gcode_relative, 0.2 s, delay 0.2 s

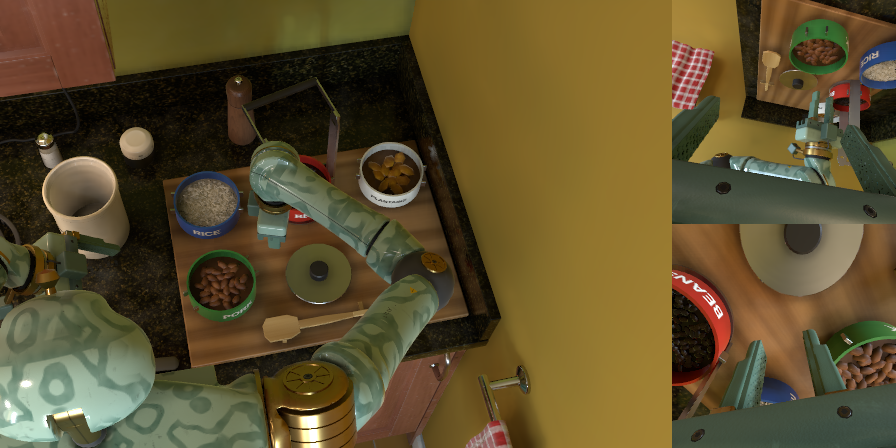R 459 -264 94, 1 0 -100, -96 28 -1, 35. L 324 -1 257, 4 -71 -70, 100 4 1, 110. Base. Camera -253 -162 1489, 45 -13 -88, -18 -98 5

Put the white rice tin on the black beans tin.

T1 G91 G1 X17.2 Y41.1 Z0.9 A-0.1 B-0.3 C-4.3 S34.6
